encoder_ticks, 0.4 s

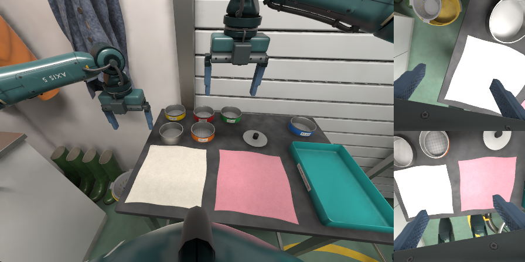R joints 114 24 -91 86 -69 100 -117, 466 -85 303, 0 0 -100, 0 -100 0, 104. L joints 94 44 -90 94 -87 93 -130, 493 209 161, 0 0 -100, -1 -100 0, 105. Torso joints 399. Base. Head 0 43. Camera 112 0 492, 73 0 -68, 0 -100 0
3340,2326,1016,3023,1263,3190,718,104,3121,2543,1028,3118,1062,3107,571,105,399,0,0,2048,2048,2538

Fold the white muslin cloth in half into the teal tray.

3277,2211,988,2928,1214,3129,742,51,3093,2563,1025,3333,1044,3083,732,51,399,0,0,2048,2047,2537
